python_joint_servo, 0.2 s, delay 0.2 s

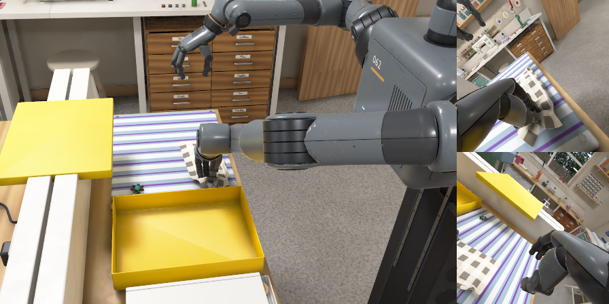R joints -37 73 33 120 72 -58 13, 443 -509 211, -1 0 -100, 100 -1 -1, 50, tips 17 14 124, 27 80 125, 6 80 124, -16 80 121. L joints 87 1 -107 75 88 -20 5, 423 -272 17, -1 0 -100, -1 100 0, 0, tips 16 -40 124, 24 -52 125, 6 -50 125, -13 -48 121. Torso joints 701. Camera 598 738 834, -17 -79 -58, -98 18 4
right.servo_j([-0.639, 1.283, 0.581, 2.101, 1.262, -1.009, 0.228])
right.gripper.move(0.050)
right.move_thumb(0.017, 0.014, 0.124)
right.move_index(0.027, 0.080, 0.125)
right.move_middle(0.006, 0.080, 0.124)
right.move_ring(-0.016, 0.080, 0.121)
left.servo_j([1.512, 0.018, -1.864, 1.311, 1.529, -0.345, 0.089])
left.gripper.move(0.000)
left.move_thumb(0.016, -0.040, 0.124)
left.move_index(0.024, -0.052, 0.125)
left.move_middle(0.006, -0.050, 0.125)
left.move_ring(-0.013, -0.048, 0.121)
torso.move(0.701)

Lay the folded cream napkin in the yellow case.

right.servo_j([-0.640, 1.281, 0.582, 2.102, 1.262, -1.009, 0.228])
right.gripper.move(0.049)
right.move_index(0.026, 0.080, 0.125)
left.servo_j([1.561, 0.067, -1.833, 1.387, 1.519, -0.376, 0.131])
left.move_thumb(0.024, -0.084, 0.098)
left.move_index(0.022, -0.023, 0.111)
left.move_middle(0.006, -0.036, 0.117)
left.move_ring(-0.012, -0.048, 0.121)
